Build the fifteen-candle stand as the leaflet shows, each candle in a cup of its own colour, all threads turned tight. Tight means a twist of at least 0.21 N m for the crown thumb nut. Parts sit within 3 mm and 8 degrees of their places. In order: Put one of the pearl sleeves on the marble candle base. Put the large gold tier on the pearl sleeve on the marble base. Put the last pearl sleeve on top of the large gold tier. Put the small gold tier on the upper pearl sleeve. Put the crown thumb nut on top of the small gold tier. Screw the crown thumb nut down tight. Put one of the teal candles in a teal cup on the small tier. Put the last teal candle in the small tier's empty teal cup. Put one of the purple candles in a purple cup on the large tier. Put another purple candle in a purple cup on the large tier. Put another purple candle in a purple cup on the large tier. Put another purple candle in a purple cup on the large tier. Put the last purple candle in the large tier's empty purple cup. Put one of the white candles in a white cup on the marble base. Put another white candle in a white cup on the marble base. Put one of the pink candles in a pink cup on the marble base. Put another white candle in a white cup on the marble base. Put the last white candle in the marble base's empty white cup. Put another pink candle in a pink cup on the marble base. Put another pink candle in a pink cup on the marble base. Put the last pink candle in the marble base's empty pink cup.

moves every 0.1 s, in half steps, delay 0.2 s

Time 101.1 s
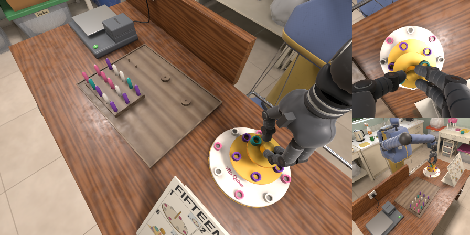C560 R559604291500600500536500407020t500477676i515518678m485521678e516480384

R502496498500400500500t500497501i500507501e520472498
R502498498500402500500i500501501
R502498498500402500500e522470497
R502498498500400500500
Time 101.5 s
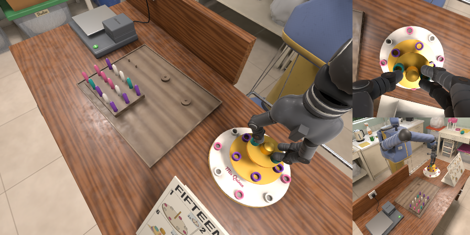C560 R559604291500600500590500457034t500472677i515529678m485527678e520474384

R504498499500400498500e524470497
R502498500500402498500
R502496498498402500500
R503498497498402500500e529470494
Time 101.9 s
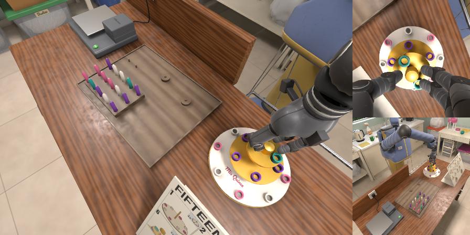C560 R559605291500600500595500530033t500472677i515528678m485527678e526466383

R506498499499410496500
R508498498494446483500
R505500497489482470500
R500504500489498461500
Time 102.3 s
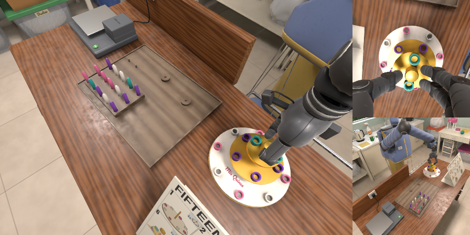C560 R560604291502600500556499583033t500472677i515528678m485527678e528463384

R496506501489502461500
R496508501489502461500
R498508500492502465500e432574556
R500504500495502479500e460546533
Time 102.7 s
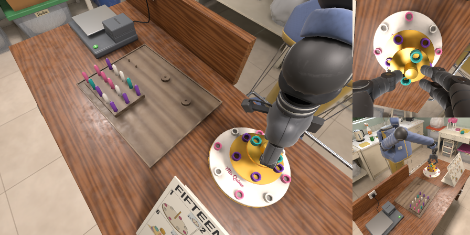C560 R560606290528596492552491585033t500472677i515527678m485527678e511477398

hold
hold
Rt500505500i500494500m500495500
hold
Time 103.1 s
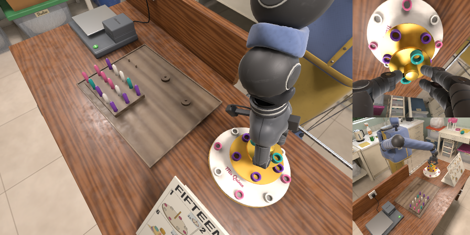C560 R559607290540591489551487585033t500472677i515527678m485527678e506482402

Rt500505500i500494500m500495500
Rt500500499i500494500m500495500
Ri500499500m500495500
Rm500495500
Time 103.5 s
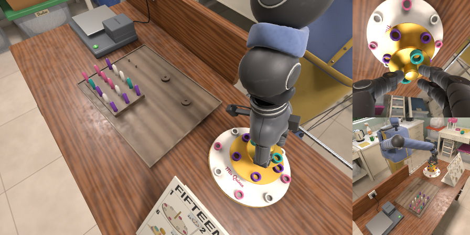C560 R559607290541591489551487585025t500475677i515522679m485522678e506482402

Ri500500499m500495500
Rt500499500m500495500
Rm500495500
Rm500495500
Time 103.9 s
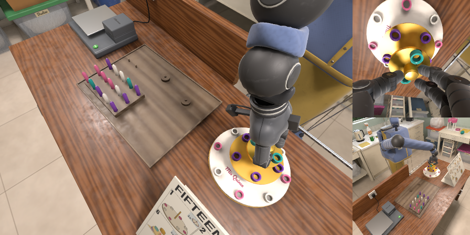C560 R559607290541591489551487585023t500474676i515522679m485516678e506482402

Rm500494500
R502498500m500494500
Rt500504499i500495499m500496498
Rt500513496i500489496m500491495
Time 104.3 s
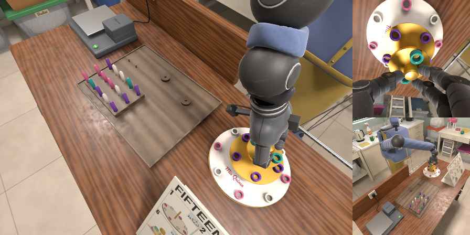C560 R559607290541591489551487585021t500473676i515522678m485511679e506482402

Rt500520493i500483494m500485492
Rt500522491i500482493m500484492
R502498500500504500500t500522491i500480492m500485493
R502498502500518500500m500488495
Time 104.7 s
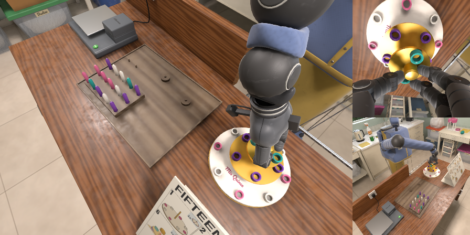C560 R560607290541591489551487585014t500477676i515521678m485506676e506482402

R502498502500532500500i500479492m500490496
R500498502500538500500
R502498502500538500500e482516531
R502500502500540500500
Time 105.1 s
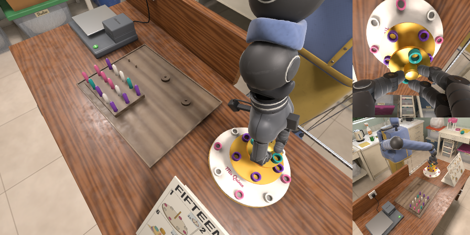C560 R559607290538591482567487574013t500477675i515521678m485505676e503486407

R502500502500540502500
R503500503500540502500
R502500502500540500500
R502500502500540500500e493506516
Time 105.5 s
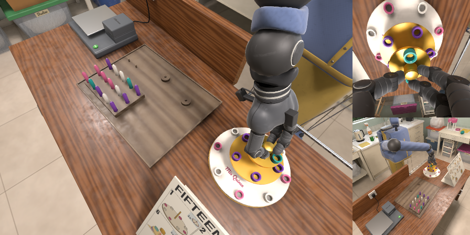C560 R559607290531591471585487551013t500477675i515520678m485505676e500488412

R503500503500540500500
R502500502500540502500m500491496
R503500503500540502500
R503500503502540502500
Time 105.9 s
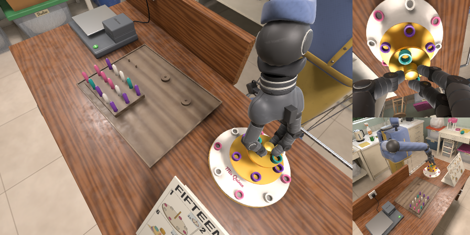C560 R559607290522590463596487525013t500477675i515520678m485504676e499488415

R503498505502540500500i500479492m500495499e507492492
R503498505500540500500
R503498505500540502500i500479492m500497500
R503498505500542502500
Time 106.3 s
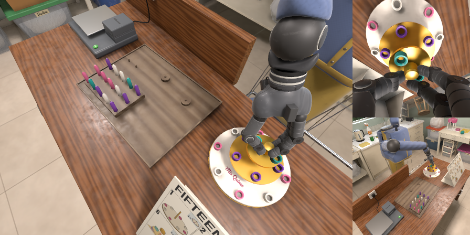C560 R559607290511590459599486496010t500478675i515520677m485501675e500487413

R505498505500538502500
R503498505500522502500e512486481
hold
hold
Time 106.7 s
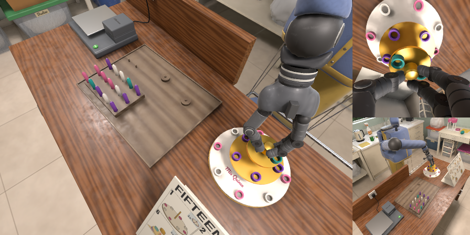C560 R559607290501590457595486473011t500478675i515520677m485502676e502485409

R503498503502502502500
hold
hold
Rt500515494i500485495m500497499
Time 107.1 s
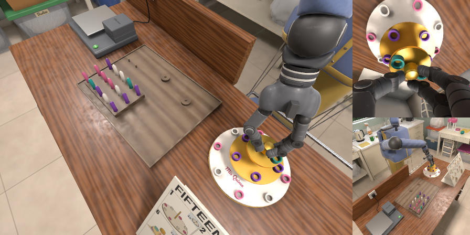C560 R559607290500590457595487472011t500478675i515520677m485503676e503484408

Rt500504499i500495499m500499500
Rt500499500i500501500m500501500
Rt500498500i500502500m500502500
Rt500497500i500503500m500503500
Rt500496500i500503500m500505500
Rt500493500i500507499m500520500
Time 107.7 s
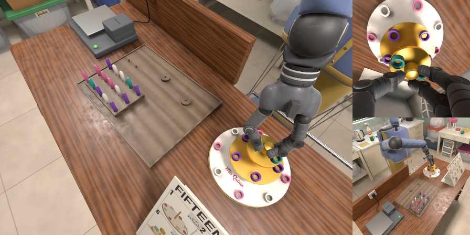C560 R558606290500590457595487471016t500476676i515523678m485505677e503484408

Rt500496500m500525500
Rt500499500i500503500m500526501
Ri500499500m500511501
Rm500500501
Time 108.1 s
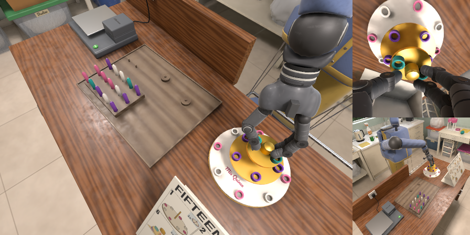C560 R558607291499591458595487471035t500470676i515529677m485524677e503484408

hold
R504498499500496500500
R502498500500482500500
R502498500500470500500
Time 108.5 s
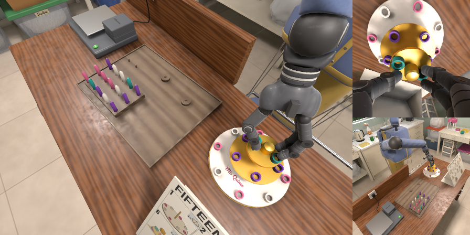C560 R559607291500591458595487472035t500470676i515528678m485529678e503484408

R500498500500464500500
R502498498500462500500
R502498498500462500500e490512519
R503498497500462500500
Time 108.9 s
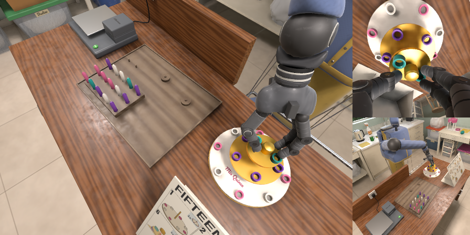C560 R559607291509591459599487494035t500471676i515528678m485528678e500487413

R504498499500462500500
R502498498500464498500
R500498498500464498500e497506503
R502498498500462500500
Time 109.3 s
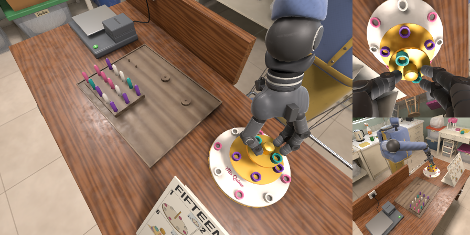C560 R559607290520591463597488522035t500471676i515528678m485528678e499489414

R503498497500462500500
R503498497500464500500
R502498500500464500500
R502498500500466500500e509492484
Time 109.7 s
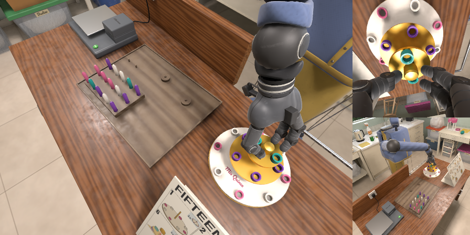C560 R559607290530591470587487548035t500471676i515528678m485528678e500488413

R502498500500480500500
hold
hold
Rt500504500i500496500m500496500
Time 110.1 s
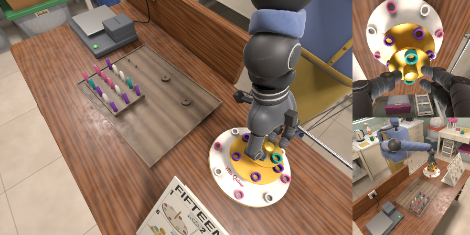C560 R559607290535591476576487564035t500471676i515528678m485528678e501487410

hold
Rt500504500i500496500m500496500
Rt500504500i500496500m500496500
Rt500504500i500496500m500496500
